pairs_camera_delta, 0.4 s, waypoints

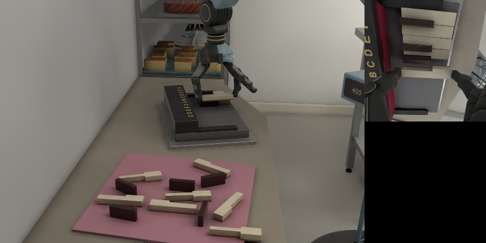R 118 -99 1563, 4 92 39, 99 -10 14, 105, tips 0 -62 176, 30 126 155, 0 66 179, -30 123 158. Base. Camera 610, 0 -92 -39

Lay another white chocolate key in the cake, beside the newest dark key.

position x=-1 y=+23 z=+16 rotation rx=-0.1 ry=+0.0 rz=+0.0 grip=-15 thumb thumb_x=+0 thumb_y=+7 thumb_z=+0 index index_x=+0 index_y=+0 index_z=+0 middle middle_x=+0 middle_y=-9 middle_z=+0 ring ring_x=+0 ring_y=+2 ring_z=-2 | base forward=+0 left=+0 turn_left=+0.0
